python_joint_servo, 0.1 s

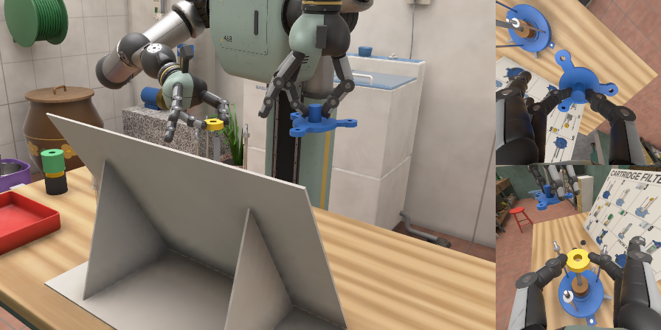R joints 58 10 -66 104 -40 -17 157, 449 286 200, 9 93 -35, 100 -10 0, 30, tips 0 -25 144, 23 85 143, 0 22 146, -23 87 141. L joints 0 133 -3 112 -69 38 70, 397 493 258, -1 0 -100, -68 73 1, 15, tips 0 18 144, 23 -77 145, 0 -15 146, -23 -81 144. Torso joints 648. Camera 969 977 438, -62 -70 -35, -75 66 2
right.servo_j([1.010, 0.172, -1.151, 1.812, -0.701, -0.288, 2.739])
right.gripper.move(0.030)
right.move_thumb(0.000, -0.025, 0.144)
right.move_index(0.023, 0.085, 0.143)
right.move_middle(0.000, 0.022, 0.146)
right.move_ring(-0.023, 0.087, 0.141)
left.servo_j([-0.003, 2.314, -0.050, 1.947, -1.210, 0.663, 1.227])
left.gripper.move(0.015)
left.move_thumb(0.000, 0.018, 0.144)
left.move_index(0.023, -0.077, 0.145)
left.move_middle(0.000, -0.015, 0.146)
left.move_ring(-0.023, -0.081, 0.144)
torso.move(0.648)

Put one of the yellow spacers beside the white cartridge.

right.servo_j([1.011, 0.235, -1.111, 1.918, -0.708, -0.382, 2.819])
right.gripper.move(0.015)
right.move_thumb(0.000, -0.014, 0.140)
right.move_index(0.023, 0.089, 0.139)
right.move_middle(0.000, 0.005, 0.139)
right.move_ring(-0.023, 0.089, 0.140)
left.servo_j([-0.003, 2.315, -0.049, 1.948, -1.211, 0.664, 1.228])
left.gripper.move(0.001)
left.move_thumb(0.000, -0.001, 0.136)
left.move_index(0.023, -0.078, 0.145)
left.move_middle(0.000, 0.015, 0.130)
left.move_ring(-0.023, -0.080, 0.145)
